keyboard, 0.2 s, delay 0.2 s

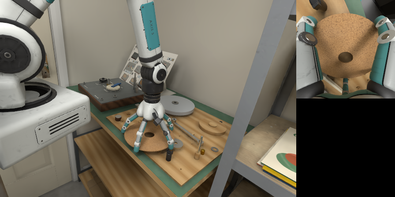R 37 405 553, 2 100 -3, -73 4 69, 158, tips 0 -103 138, 98 -32 138, 60 83 138, -61 83 139, -98 -33 138. Base. Camera 436, 3 41 91, 100 -8 0

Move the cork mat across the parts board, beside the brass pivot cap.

> f1 thumb 0 -3 -1 index 2 -2 -1 middle 1 1 -1 ring -1 3 -1 little -2 0 -1
